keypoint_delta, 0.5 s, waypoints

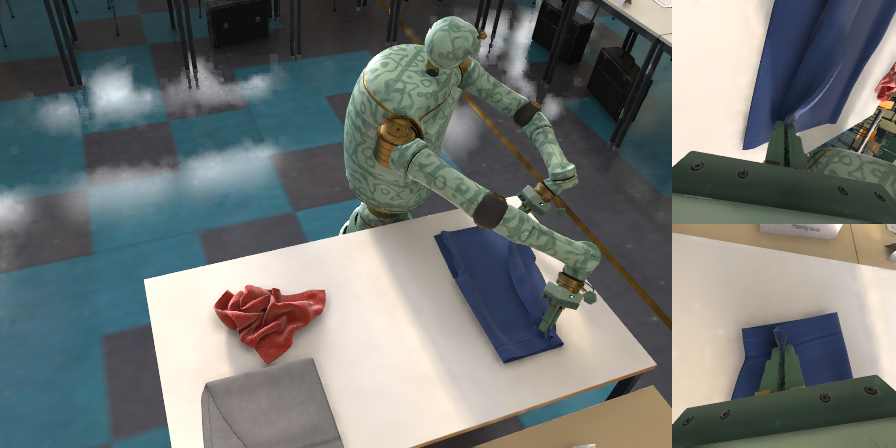R 614 1310 963, -37 79 -49, -80 -53 -27, 5. L 607 1314 1374, -63 75 -21, -71 -67 -23, 3. Base. Camera 2150, 3 70 71, 100 -4 0

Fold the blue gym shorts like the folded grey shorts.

R500500500508505503492494497 L500499499490490497511510504 B500500500
